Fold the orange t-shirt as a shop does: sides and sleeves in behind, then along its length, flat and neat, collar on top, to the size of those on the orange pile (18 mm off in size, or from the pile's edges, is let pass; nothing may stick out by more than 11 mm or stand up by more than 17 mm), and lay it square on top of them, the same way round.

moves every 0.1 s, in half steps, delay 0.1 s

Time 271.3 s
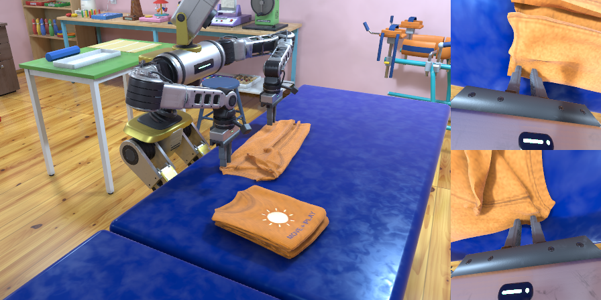C525 R500650545500600500454500411020e451575495 L545650630501600500454500411019e563585699

R500440500e485468503 L497442500
R500434503e487464506 L497436500
R500434507e493466507 L494436499e496468501
R500436514 L489436498e498466497
R498436521 L485436496e500466493
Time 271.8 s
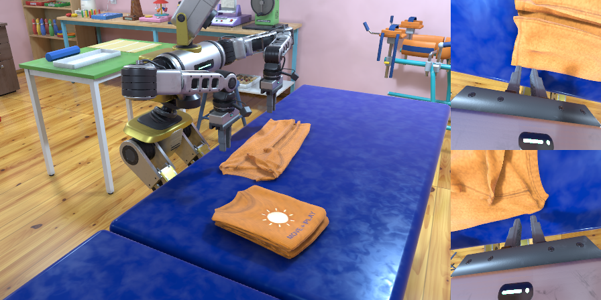C525 R500635546500600500454500411020e449566497 L544635630501600500454500411019e562577700

R497438527 L482438496
R496442530 L480442497
R497452527 L482452498
R497466520 L486466498
R500484510 L493484497
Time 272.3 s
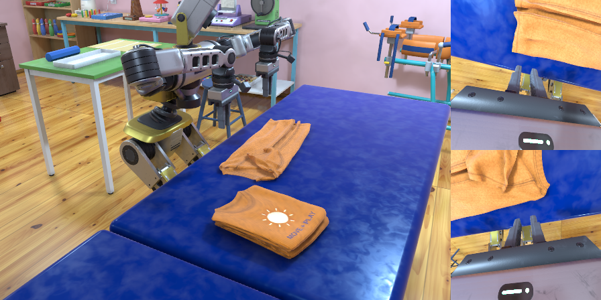C525 R499620553500600500454500411020e451559500 L539620630501600500454500411019e562570697

R500496503
R500500500 L500500500
hold
R500500500500500500507 L500500500500500500514
R504504502500494500500 L504502499
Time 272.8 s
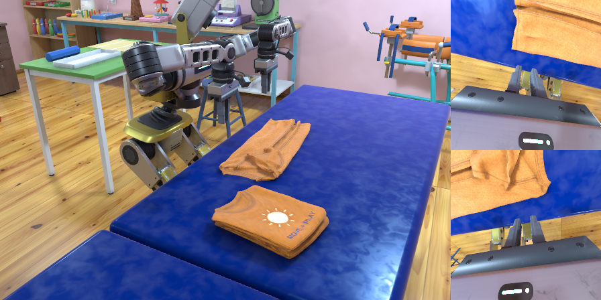C525 R499618554500600500454500411027e451559500 L538618629500600500454500411033e562570697

R508506501500486500500 L510502497
R516510501500478500500 L518504497
R520512503500472500500 L522506497
R523514505500466500500 L527506496
R523514505500464500500 L528506495
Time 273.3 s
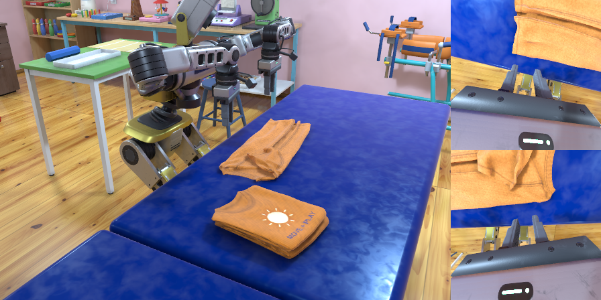C525 R503621555500600500474500403027e456560500 L543619628500600500454500411033e562572698

R525516504500464500500 L528506495
R523516505500464500500e523504505 L528506495
R523514505502464499500e521504505 L528506495
R523514505500464497500 L527506496
R525516504499464498500 L528506495
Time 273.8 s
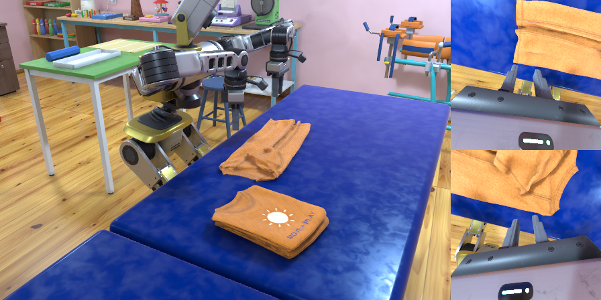C525 R509625556500600501507501400027e463562501 L551621627500600500454501411033e562573698

R525516504500464500500 L528508495
R522514504500464500500 L528506495
R522514504500464500500 L527506496
R523516505500464500500 L527506496
R523516505500464500500 L528506495
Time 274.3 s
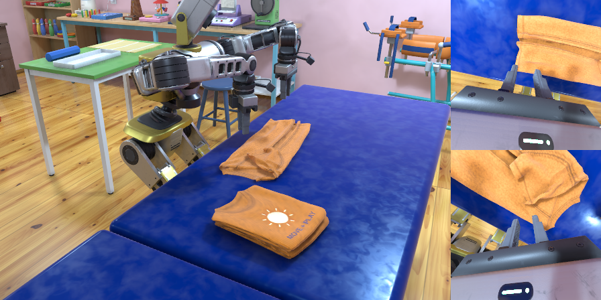C525 R516629557500600500540500408027e469566503 L558623626500600500454500411033e563575697

R525514504500464500500 L528506495
R523514505500464500500 L528506495e502500499
R525516504500464497500 L528506495e500494497
R523516505500464497500 L528506495500500500500
R523514505500464500500e517504507 L528506495
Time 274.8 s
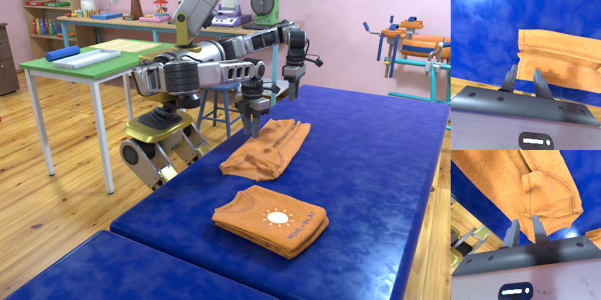C525 R522633558500600500568500427027e475569505 L565624624500600500454501411033e563575696

R523514505500464500500 L528506495
R522514504500466500500 L527506496
R521514502500468500500 L524506495
R517510503500476500500 L519504496
R511508502500484500500 L512502496
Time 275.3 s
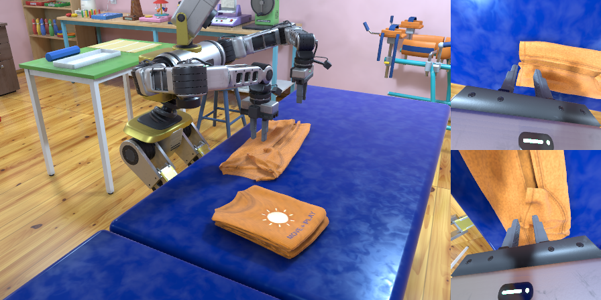C525 R528637559500600500587500450027e480571507 L572626623500600500454500411033e564576694

R506504501500490500500 L506500498
hold
hold
hold
R500508500
R500520497
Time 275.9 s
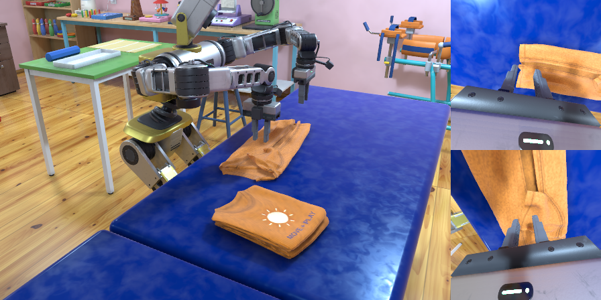C525 R529638559500600500589500454027e480572507 L573626623500600500454500411033e564576694

R499532496
R497536492
R495538489
R494536487
R490528485
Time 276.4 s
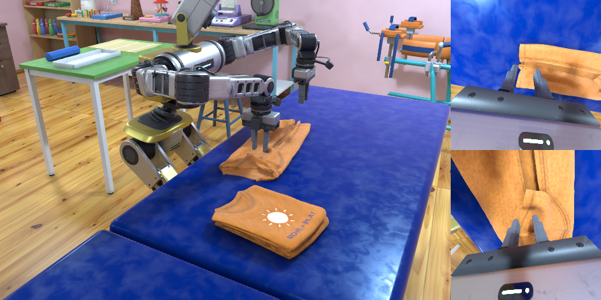C525 R528647557500600500589501454027e480577506 L573626623500600500454500411033e564576694

R486520480
R482512478
R483506476
R483502476
R481502477
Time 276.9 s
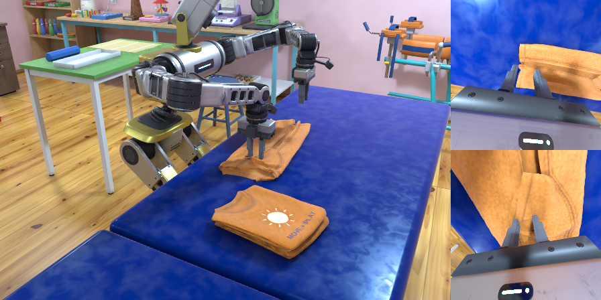C525 R524650552500600500589500454027e474579502 L573626623500600500454500411033e564576694

R482502478
R483502480
R484502482e480492492
R486504483e484494494
R491504487
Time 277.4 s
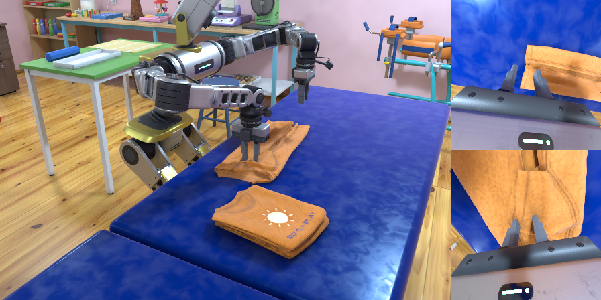C525 R519650546500600500589500454027e468578499 L573626623500600500454500411033e564576694

R493504490
R494504492
hold
R498504497
hold
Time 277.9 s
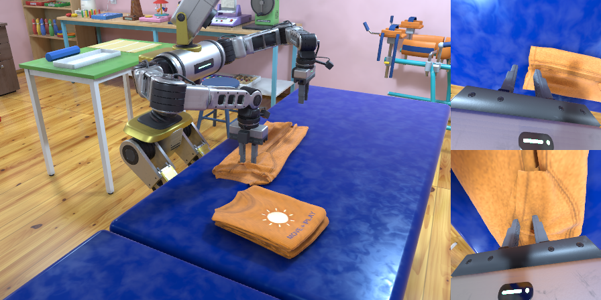C525 R518651545500600500589500454027e466579498 L573626623500600500454500411033e564575694

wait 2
R495490496
R492476496
R496460498 L500500500
R497452502
R500448507
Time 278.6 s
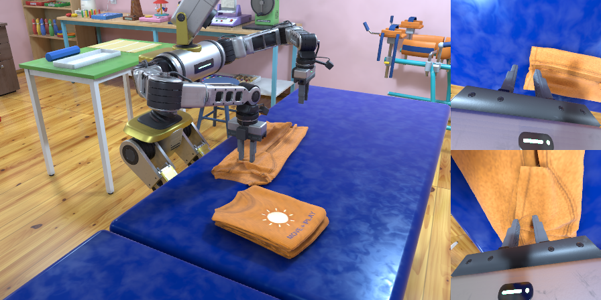C525 R517645544500600500589500454027e463575498 L573626623500600500454500411033e564575694

R501452509
R505456511
R506466513
R506480508
hold
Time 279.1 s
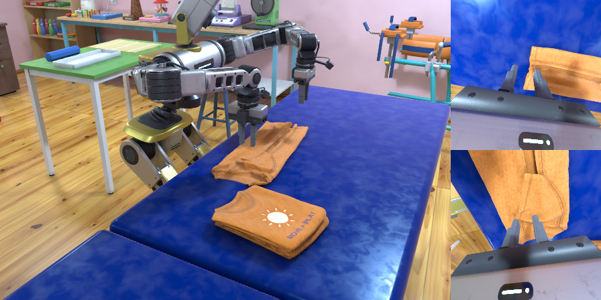C525 R518634547500600500589500454027e464571499 L573626623500600500454500411033e564575694

R500500500
hold
R501500502500500500508
R501498509500496500500
R502496520500490500500
R504494534500482500500
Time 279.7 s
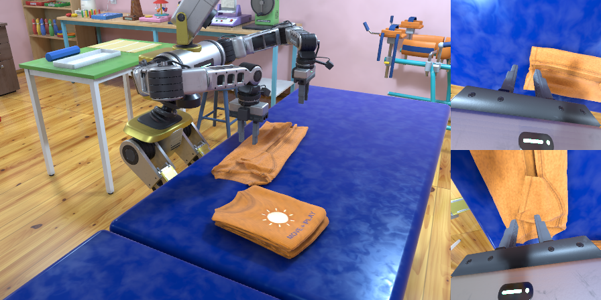C525 R518633548500600500590500456035e466571500 L573626623500600500454500411033e564575694

R507492544500476500500 L502502499
R510492552500472500500e541486523 L500502497
R512492558500470500500e544482528 L500502497500498500500
R513492560502470499500 L500502497
R514494558502468499500 L500502497
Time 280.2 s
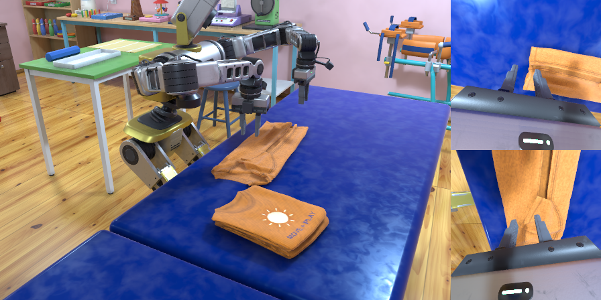C525 R521631561500600500598500478035e477567506 L573626622500600500455500411033e565576694

R513496557500468500500 L500504497
R514496558500468500500 L500506497500498500500
R514496558500468500500 L500506497
R516498557500470500500 L499504496
R516498557500470500500 L499504496
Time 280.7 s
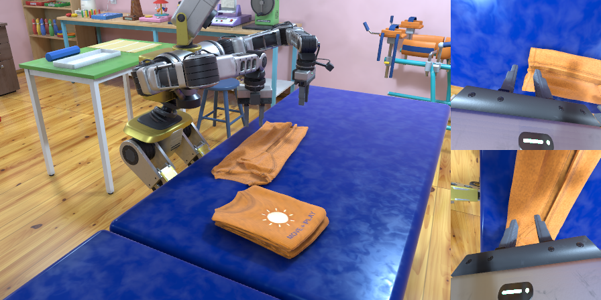C525 R525630577500600500600500508035e490567516 L573627621500600500456500410033e565576693

R516498557502468499500 L499506496500498500500
R518500556502468499500 L499508496
R518500556500468500500 L499508496
R519500555500468500500 L499506496
R519500555502468499500 L499506496498498501500
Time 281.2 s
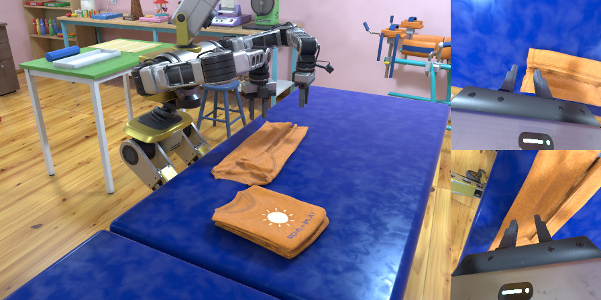C525 R529630592500600500593500536035e500568528 L573629620500600501456501410033e566577692

R521502554502468499500 L499510496
R522506555500468500500 L499512496
R522512555500466500500 L498516494
R522516555500466500500 L498518494
R524520554502466499500 L497520495
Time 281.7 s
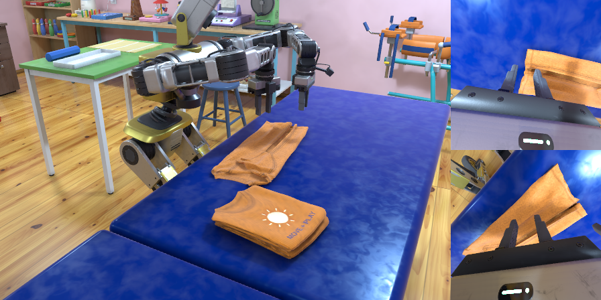C525 R535631606499600500578500563035e508571542 L573632619500600500457500410033e566578691

R524524554502466499500 L497522495500498500500
R525526553500466497500 L497524492
R524528551499466498500 L497526492
R522528548500468500500 L498526494
R521526544500472500500 L498524494
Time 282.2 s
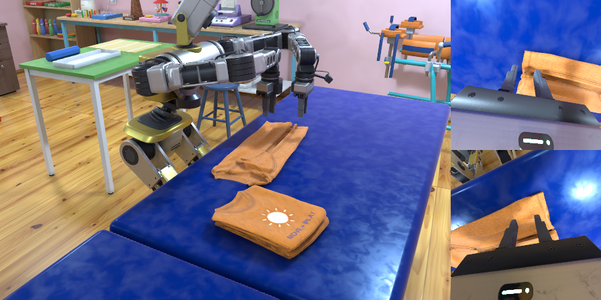C525 R542638621500600500554500584035e513577556 L572639617500600500458500409033e567580689

R519520533502480499500 L498518494
R513514522502486499500 L498512497
R505506511 L499506498
R501502504
hold
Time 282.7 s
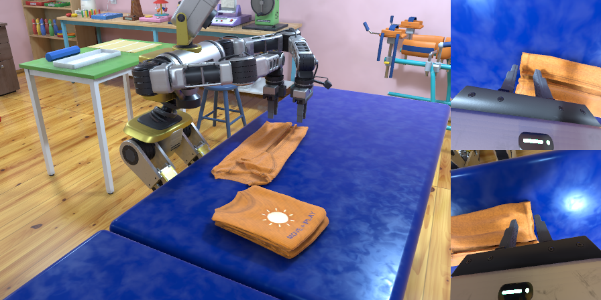C525 R545642627500600501542500591035e514580562 L571642616500600500458500409033e568581688

hold
R500504500 L500502500
R502508499 L500508500
R500514500 L500514500
R500518500 L500518500
R500520500 L501520502
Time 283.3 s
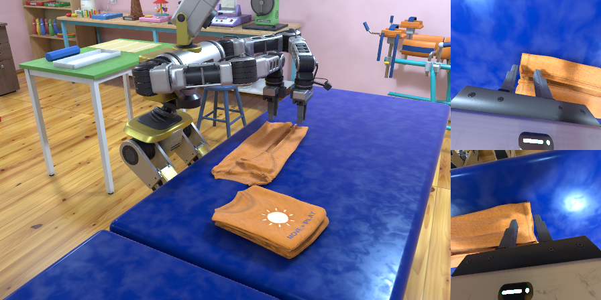C525 R545644627500600501542499591035e514581562 L571644616500600500458500409033e568582688

R500520500 L501520502e501500494
R500520500500498500500 L501520502
R500520500 L500518500
R500518500 L498520501
R500518500 L500518500
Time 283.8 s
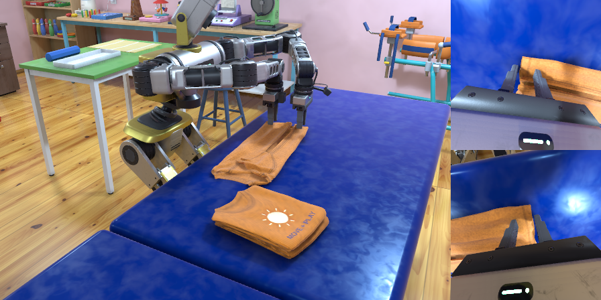C525 R545650627500600501541500591035e514584563 L572650617500600500458500409033e568584688

R500516500 L500516500
R500512500 L500512500
R500510500
hold
hold
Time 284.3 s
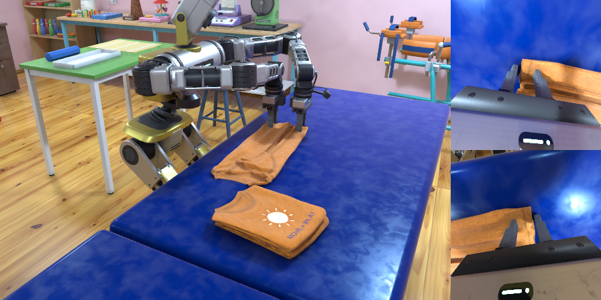C525 R545651627500600500541500591035e514584563 L571652616500600499458499409033e568584688

R498510497498500501500 L499508498
R495510493497500502500e499512496 L497508495498498501500
R495510489495500503500 L496508491
R494510485495500503500 L494508487497500502500
R494508485493500505500 L492508486495502503500
R493508483493500505500e500510497 L491508487495500503500
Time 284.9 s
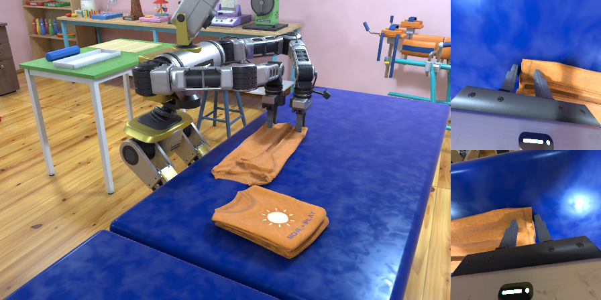C525 R544651625498600496541504591035e514585563 L571652614499600497459496409033e568585687

R491508484493500505500e502514499 L491508487497500502500
R491508484492500503500e500512497 L491508487497500502500
R494508487494500502500 L495508489498500504500
R496506491495500503500 L495508493498500504500
R497506492
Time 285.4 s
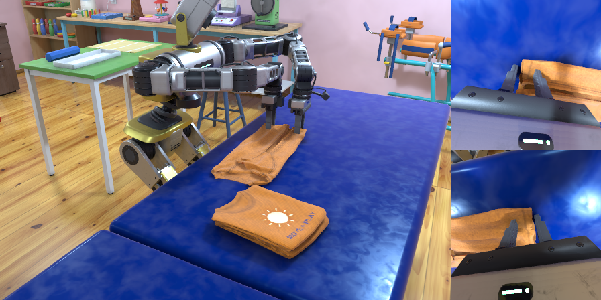C525 R543652622495599490541511591035e514587563 L569652611496600493459492409033e568586686

hold
hold
R500506497
R500506497500500500497 L496508498500500500497
L496508498500500500496
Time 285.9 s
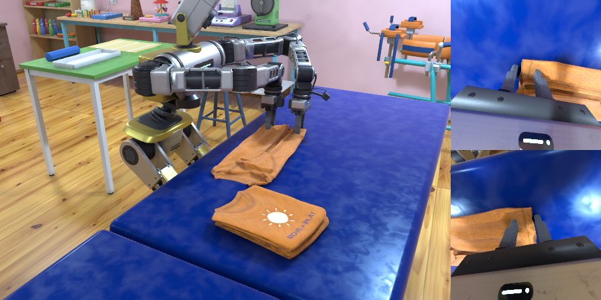C525 R542652621494599489541512590032e514587563 L569652611497600492459491409031e568586686

R500506500502500499497
L500508503501500502497
R500506500501500502497
L500508503501500502497
R501508502502500499497
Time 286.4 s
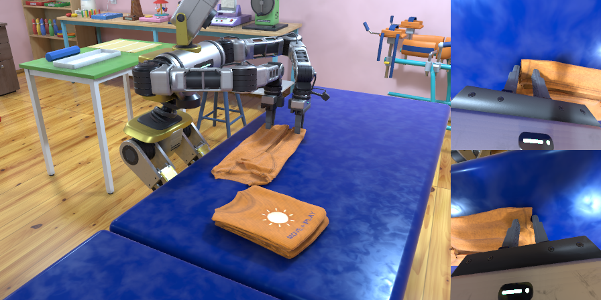C525 R542652621494599489541513590027e514587563 L569652610496600491459491409024e568586686

R501506502502500499500 L500508503503500500497
R500506500501500502497
L500508503503500500497
R501508502502500499497
L501508504501500502497
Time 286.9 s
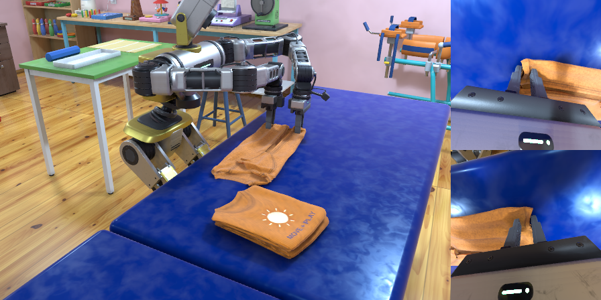C525 R542652621494599489541512590020e514587563 L568652610496600492459491409019e568586686

R501508502502500499497
L501508504503500500497
R500508500501500502497
L500508503503500500497
R501508502500500500497
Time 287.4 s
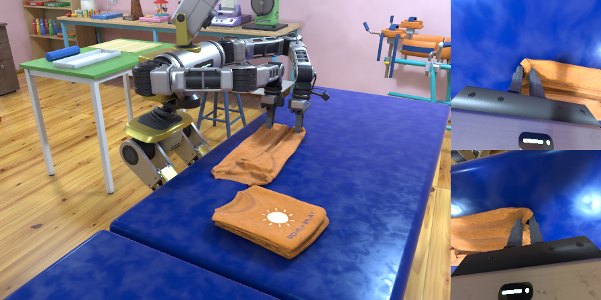C525 R542652621494599489541513590015e514587563 L568652610496600492459491409012e568586686

R501508502502500499500 L500508503500500500497
R500508500502500499497
R500508500
hold
R500508500501500502500
hold
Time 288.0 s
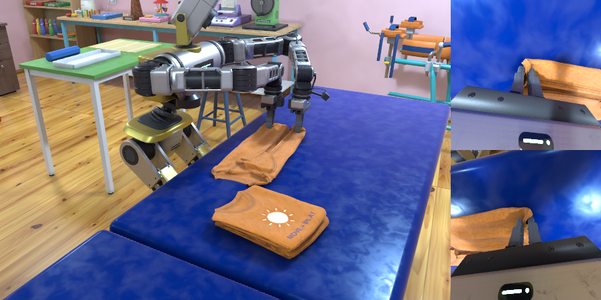C525 R542651621495599489542512590010e514587563 L568652610496600491459491409009e568586686

hold
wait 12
R501504502502500499497 L501504504503500500497
R502498503 L501498504503500500506
R502490503 L501490504503500500497
R501480504503500500497 L501480504
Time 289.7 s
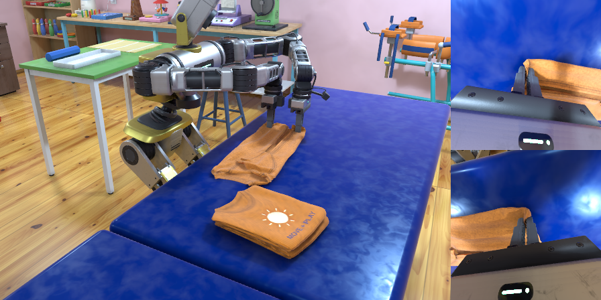C525 R543650622495599490542511590005e514586563 L569651611496600493459492409004e568585686

R501472504504500499500 L502472503
R501468504505500497500 L502468503
R501462504505500497500 L502462503502500499500
R502460503 L501460502502500499506
R501460502504500499506 L501460502
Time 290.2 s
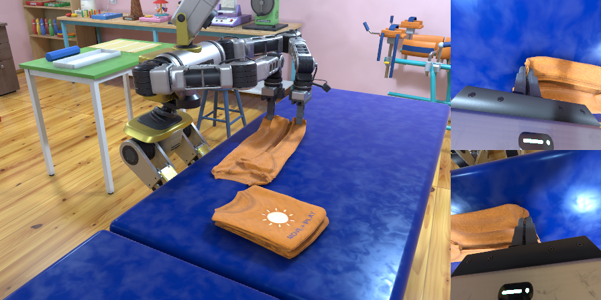C525 R543641623497600494542507591003e514582561 L569642612497600494459493409004e568582687

R500460500 L500460500503500500500e499476496
R499460498502500499500 L500458500
R500460500 L499458498502500499500
R500460500502500499500 L499460498502500499500
R499458498 L499460498
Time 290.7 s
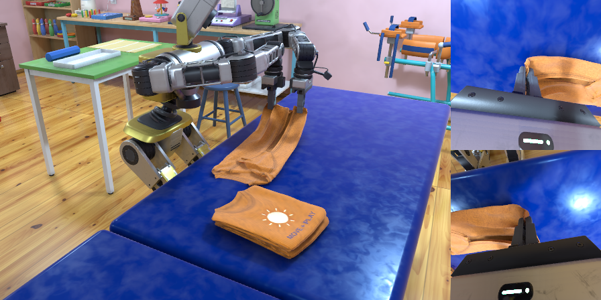C525 R543630623498600496542505591003e513576560 L569631612497600495459494409004e568577687

R499460496502500499500 L499460498503500498500
R499462496 L499460496
R498462497502500499500 L499462496
R498462497503500500500 L499462496503500500500
R495462493503500500500 L497462492
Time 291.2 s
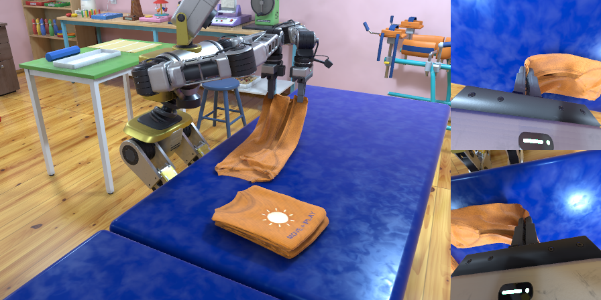C525 R542620622498600497542503591003e512571559 L569620611498600497459497409004e568573684

R496462488502500499500e492472489 L495464489502500499500
R495464486502500499500e488466484 L494462487502500499500
R492464486502500499500e487468482 L492464486502500499500
R491466484502500499500 L493466483503500498500
R492468481502500499500 L492470481e498476477
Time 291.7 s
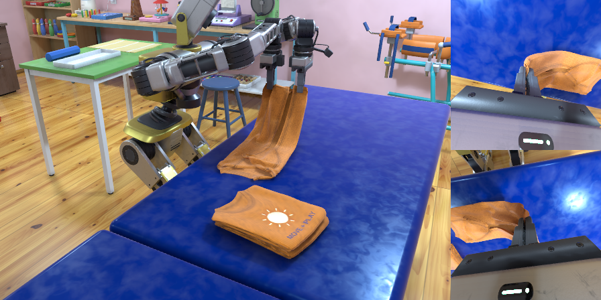C525 R541610618500600499542501591003e510564555 L567610607500600499459499409004e568568679

R493474483 L493474483
R494478487503500500500 L495480486
R496486491 L496484491
R497490492 L496488491502500499500
R499494496
